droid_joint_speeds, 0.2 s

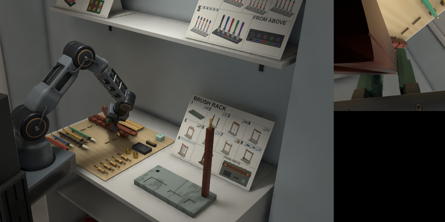R joints 23 40 105 -124 -53 -101, 518 -61 120, 23 62 -75, -64 68 36, 22. Torso joints 496. Base. Camera -915 -1003 986, 82 37 -43, 42 -91 2

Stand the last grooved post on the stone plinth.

[0.27, -0.17, 0.10, -0.13, -0.15, 0.65, 1.00, 0.000, 0.000, 0.000, 0.00]
